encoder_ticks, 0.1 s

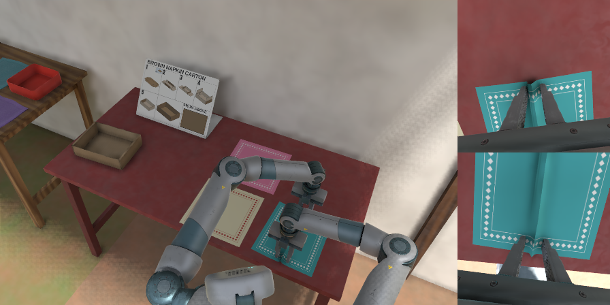R joints 96 12 -97 108 -86 83 -86, 500 39 813, 0 0 -100, 2 -100 0, 34. L joints 103 9 -115 66 111 -74 53, 724 44 813, 0 0 -100, 3 -100 0, 26. Torso joints 551. Base. Camera -310 -153 2158, 62 34 -70, 49 -87 2
3144,2186,945,3277,1067,2989,1070,34,3218,2155,736,2803,3314,1201,2648,26,551,0,0,2048

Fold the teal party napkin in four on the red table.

3142,2187,944,3277,1066,2988,1068,26,3215,2155,735,2802,3313,1203,2648,22,551,0,0,2048
